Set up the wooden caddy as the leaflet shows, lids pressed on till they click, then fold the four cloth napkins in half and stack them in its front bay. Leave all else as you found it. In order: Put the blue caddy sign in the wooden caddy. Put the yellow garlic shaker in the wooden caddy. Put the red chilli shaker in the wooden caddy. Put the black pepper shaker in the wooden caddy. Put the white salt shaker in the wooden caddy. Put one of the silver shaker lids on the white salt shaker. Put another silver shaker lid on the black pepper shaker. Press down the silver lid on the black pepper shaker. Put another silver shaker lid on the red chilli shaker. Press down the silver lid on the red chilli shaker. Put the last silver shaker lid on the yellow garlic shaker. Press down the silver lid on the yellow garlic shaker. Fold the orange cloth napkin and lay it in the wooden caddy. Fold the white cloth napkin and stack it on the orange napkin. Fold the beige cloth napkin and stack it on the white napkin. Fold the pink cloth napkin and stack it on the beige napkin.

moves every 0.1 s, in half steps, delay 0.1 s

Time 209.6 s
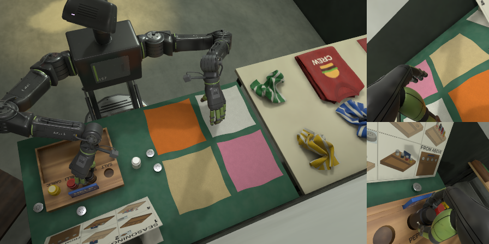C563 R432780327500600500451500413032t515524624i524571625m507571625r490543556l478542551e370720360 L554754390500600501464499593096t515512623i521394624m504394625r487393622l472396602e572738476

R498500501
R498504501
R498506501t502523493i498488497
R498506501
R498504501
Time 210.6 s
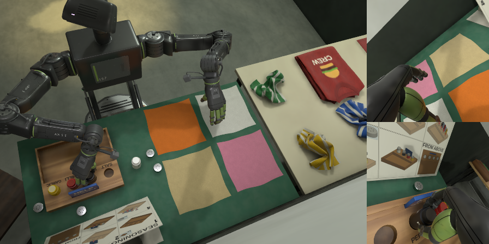C563 R432783326499600500451500413032t515524624i523572625m507571625r490543556l478542551e370722359 L554754390500600501464499593096t515512623i521394624m504394625r487393622l472396602e572738476

R498508501
R497508504
R497508504
R498508501
R498510501
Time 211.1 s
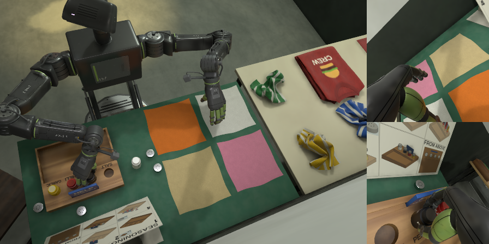C563 R432786326499600500451500413032t515524624i523572625m507571625r490543556l478542551e370723359 L554754390500600501464499593096t515512623i521394624m504394625r487393622l472396602e572738476

R498508501
R498508501
R498506501
R498506501
R498504501
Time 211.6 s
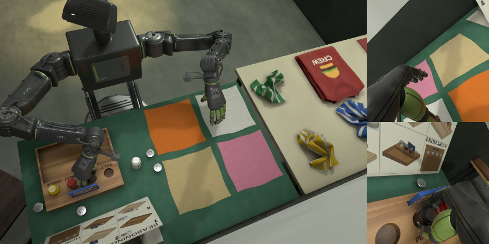C563 R432788326500600500451499413032t515524624i523572625m507571625r490543556l478542551e370724358 L554754390500600501464499593096t515512623i521394624m504394625r487393622l472396602e572738476

R499504503
R498498501t501524493i499487497
hold
hold
hold
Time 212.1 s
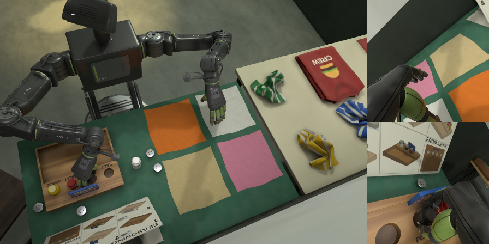C563 R432788326500600500451500413033t514524624i524572625m507571625r490543556l478542551e370724358 L554754390500600501464499593096t515512623i521394624m504394625r487393622l472396602e572738476

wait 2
Rt501515496i499492498m500493498
Rt500502500i500499500m500499500
Rt500498500i500502500m500502500
Rt500497500i500504500m500504500
Rt500492500i500508500m500508500r500499501l500499501
Rt500492500m500507500r500499502
Ri500503500m500503500r500498506l500499504
Rt501498500r500499504l501498505
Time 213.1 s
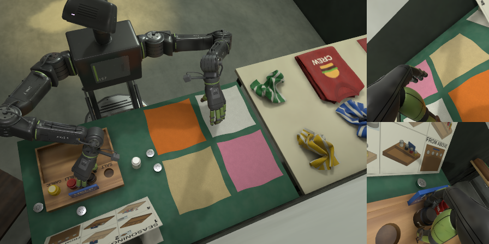C563 R432788326499600500451500413050t514514624i524580625m507580625r490541559l478541552e370724358 L554754390500600501464499593096t515512623i521394624m504394625r487393622l472396602e572738476

Rr500498504l501499505
Rr500498503
Rr500499503l500500503
hold
Rr500501502
R498490501
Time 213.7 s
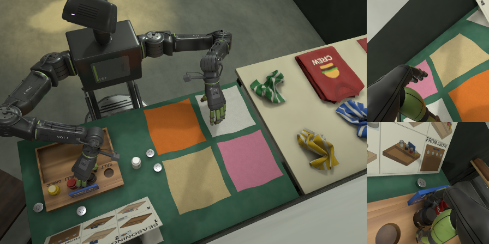C563 R432788326499600500451500413050t515514624i524580625m507579625r490540565l478539559e370724358 L554754390500600501464499593096t515512623i521394624m504394625r487393622l472396602e572738476

R498472501l501500501
R498454501t500499500i499501500m500501500
R499446503501498497500
R513450507
R543462520500500500500
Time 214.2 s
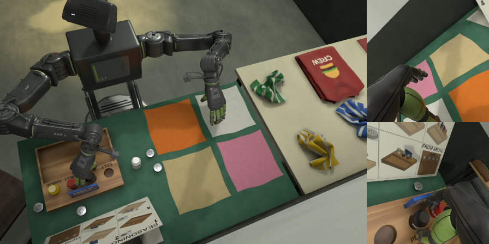C563 R433777327501600500452501412052t515513624i523580625m507580625r490540566l479539560e370720359 L554754390500600501464499593096t515512623i521394624m504394625r487393622l472396602e572738476

R572472531e573476492
R585486538e585480492
R585494538e584486495
R582498537e587476504
R578500534e588476511
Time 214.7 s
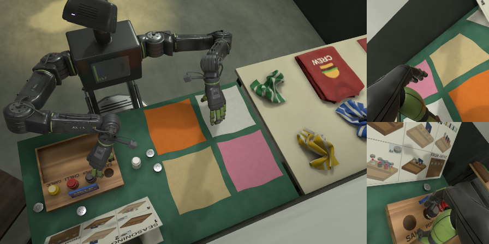C563 R453774335500600500452500412052t515513624i523580625m507580625r490540566l479539560e392714359 L554754390500600501464499593096t515512623i521394624m504394625r487393622l472396602e572738476

R577502533e584490511
R574508530e578504509
R566514528
R550520520499500498500
R534526516
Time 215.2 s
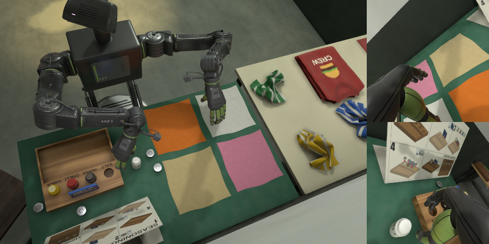C563 R473777344500600500452500412052t515513624i523580625m507580625r490540566l479539560e412715361 L554754390500600501464499593096t515512623i521394624m504394625r487393622l472396602e572738476

R519524510
R507512505
R501502502
hold
hold
hold
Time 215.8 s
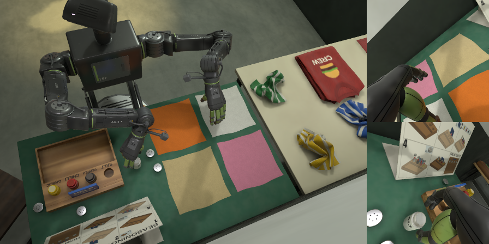C563 R478781345500600500452500412052t515513624i523580625m507580625r490540566l479539560e415717361 L554754390500600501464499593096t515512623i521394624m504394625r487393622l472396602e572738476

R498504501
R499508503
R499510503
R498510501
R498510501
R496508502
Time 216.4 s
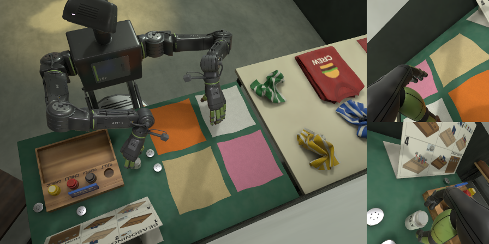C563 R478784345500600500452500412052t515513624i523580625m507580625r490540566l479539560e416719361 L554754390500600501464499593096t515512623i521394624m504394625r487393622l472396602e572738476

R496508502
R498508501
R498510501
R498510501
R498510501
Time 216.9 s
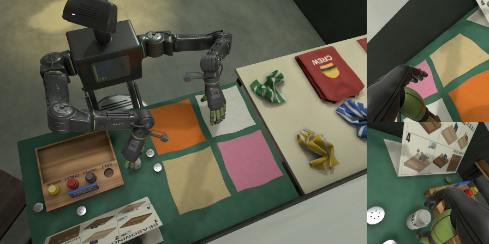C563 R478787346500600500452500412052t515513624i523580625m507580625r490540566l479539560e416721361 L554754390500600501464499593096t515512623i521394624m504394625r487393622l472396602e572738476

R498510501
R496508502
R496508502
R497508499
R497508499e508500502
